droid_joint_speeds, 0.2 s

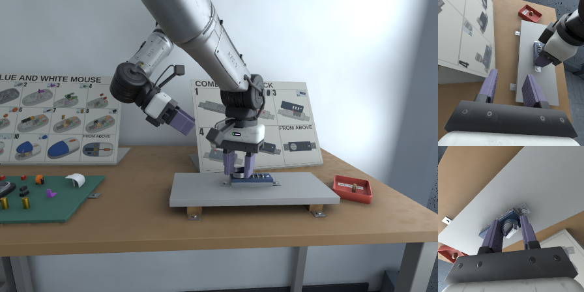R joints 30 1 -110 70 31 -62 -6, 198 62 73, 0 0 -100, -97 -23 -1, 35. L joints -36 2 -54 80 -84 -85 -56, 36 66 154, 62 54 -57, 65 -76 0, 48. Torso joints 698. Base. Camera 480 -409 275, -56 78 -26, 81 59 3

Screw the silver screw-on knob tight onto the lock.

[0.33, -0.15, -0.57, 0.00, 0.33, 0.24, -1.60, 0.63, 0.00, 0.00, 0.00, 0.01, 0.00, 0.00, -0.01, 0.49, -0.001, 0.000, 0.000, 0.00]
